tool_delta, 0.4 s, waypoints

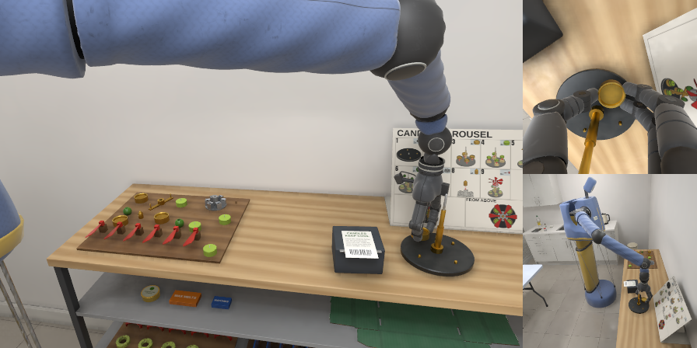R 413 588 880, 0 100 0, 61 -1 79, 36, tips 0 -29 175, 15 30 178, -15 28 177. Base. Camera 638, -2 41 91, 100 5 0

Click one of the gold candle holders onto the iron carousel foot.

R501500514500500500485t500529488i500473491m500479493
